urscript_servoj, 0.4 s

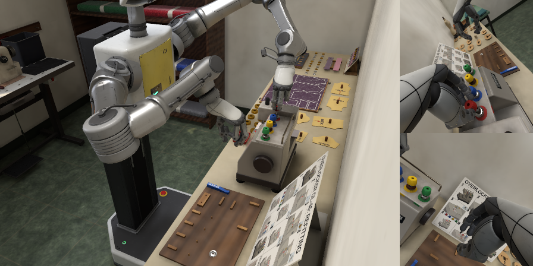R joints 73 70 -53 132 -114 89 -104, 495 -184 292, 0 0 -100, 100 1 0, 24, tips 15 31 134, 26 71 136, 6 71 135, -11 43 71. L joints 112 62 -123 104 -28 29 120, 568 97 286, 0 0 -100, -21 98 0, 14, tips 16 -34 134, 26 -64 135, 7 -63 135, -11 -46 60. Torso joints 710. Base. Camera 805 -996 894, -38 74 -55, 90 44 -4
servoj([1.2734, 1.2284, -0.9196, 2.3013, -1.9919, 1.5471, -1.8175]) # right
rq_move(196) # right
set_thumb([0.015, 0.031, 0.134]) # right
set_index([0.026, 0.071, 0.136]) # right
set_middle([0.006, 0.071, 0.135]) # right
set_ring([-0.011, 0.043, 0.071]) # right
servoj([1.9466, 1.0908, -2.1404, 1.8199, -0.4965, 0.5138, 2.0979]) # left
rq_move(221) # left
set_thumb([0.016, -0.034, 0.134]) # left
set_index([0.026, -0.064, 0.135]) # left
set_middle([0.007, -0.063, 0.135]) # left
set_ring([-0.011, -0.046, 0.060]) # left
set_torso([0.710])
set_base([0.000, 0.000, 0.0000])

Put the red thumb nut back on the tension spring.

servoj([1.2730, 1.2249, -0.9214, 2.2983, -1.9950, 1.5468, -1.8179]) # right
set_thumb([0.015, 0.030, 0.134]) # right
set_index([0.026, 0.071, 0.135]) # right
servoj([1.9466, 1.0950, -2.1408, 1.8210, -0.4971, 0.5155, 2.0963]) # left
rq_move(255) # left
set_thumb([0.010, -0.045, 0.130]) # left
set_index([0.025, -0.060, 0.134]) # left
set_middle([0.006, -0.058, 0.132]) # left
set_ring([-0.012, -0.046, 0.060]) # left
set_base([0.000, 0.000, 0.0001])
